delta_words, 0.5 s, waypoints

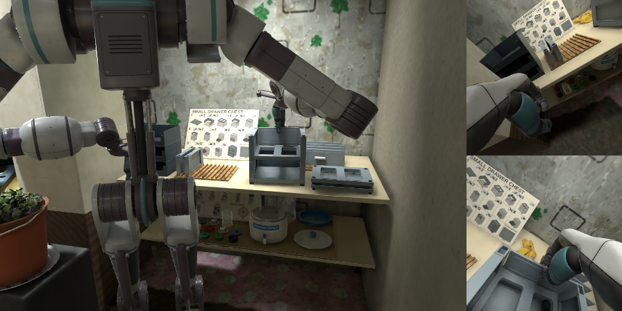R 207 286 1488, 0 100 9, 22 -9 97, 0, tips 20 48 154, 29 66 156, 6 68 155. L -416 434 1235, 1 100 0, -19 1 -98, 26, tips 21 -35 153, 30 -81 155, 6 -81 155. Base. Camera 1253, -1 27 96, 100 3 0

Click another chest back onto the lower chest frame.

R down 8 tipaway 0 open 1t504528489i499481492m501491496 L right 0 close 1t500500500i500500500 B500500500
